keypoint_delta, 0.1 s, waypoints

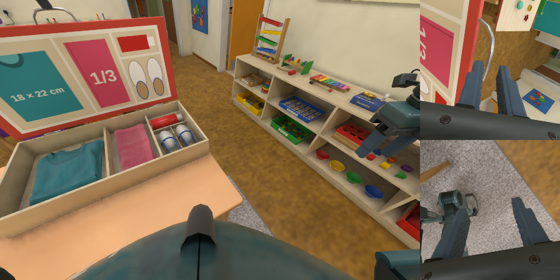R 385 269 230, -1 100 1, 100 1 2, 51. L -395 15 488, -36 67 65, -33 -74 58, 17. Base. Head -3 45. Camera 449, 0 71 71, 100 0 0

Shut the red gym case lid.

R499500500 L495507506502502500502502500 B500500500 E505500
